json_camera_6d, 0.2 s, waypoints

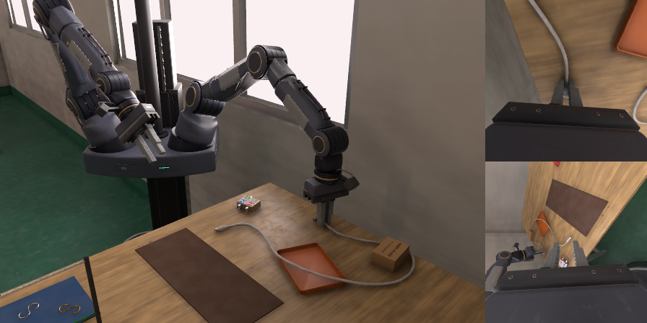R -221 -19 1090, 54 82 -18, -72 56 41, 26. L 217 157 1140, 1 92 39, -91 17 -39, 9. Camera 632, -2 -91 -41
{"right": {"position": [-0.221, -0.019, 1.090], "rotation": [-0.438, 0.087, -0.895, -0.719, 0.563, 0.407], "gripper": 0.026}, "left": {"position": [0.217, 0.157, 1.140], "rotation": [0.424, 0.347, -0.836, -0.905, 0.168, -0.390], "gripper": 0.009}}

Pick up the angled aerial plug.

{"right": {"position": [-0.220, -0.019, 1.090], "rotation": [-0.441, 0.087, -0.893, -0.713, 0.570, 0.408], "gripper": 0.026}, "left": {"position": [0.218, 0.153, 1.137], "rotation": [0.424, 0.336, -0.841, -0.906, 0.175, -0.387], "gripper": 0.000}}
